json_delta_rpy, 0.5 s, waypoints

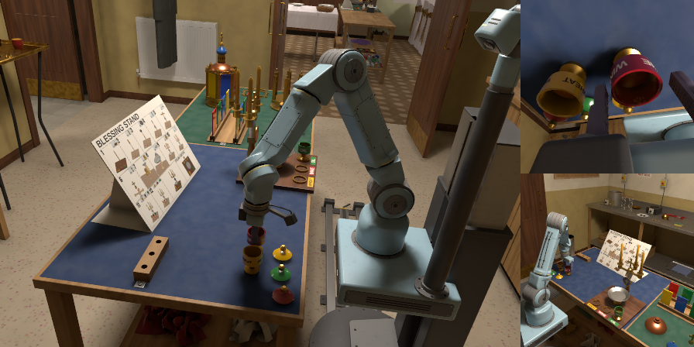R 425 211 68, 0 0 -100, 0 -100 0, 64. Base. Camera 331 1065 731, 9 -87 -48, -99 -14 6

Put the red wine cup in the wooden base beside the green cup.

{"arm": {"position": {"x": 0.2, "y": -3.8, "z": -16.8}, "rotation": {"roll": 0.0, "pitch": 0.0, "yaw": -0.1}}, "base": {"forward": 0.0, "left": 0.2, "turn_left": 0.0}}
